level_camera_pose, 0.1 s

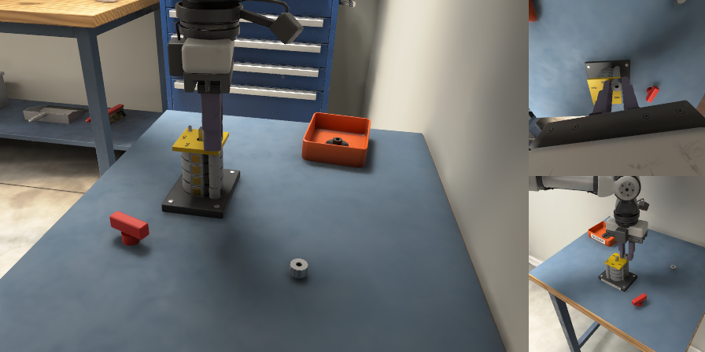R -55 223 489, 0 100 0, 2 0 -100, 18. Camera 322, 2 49 87, 100 -3 0
R486556372500600500502500400018

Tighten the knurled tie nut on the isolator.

R487556372500600500452500412000
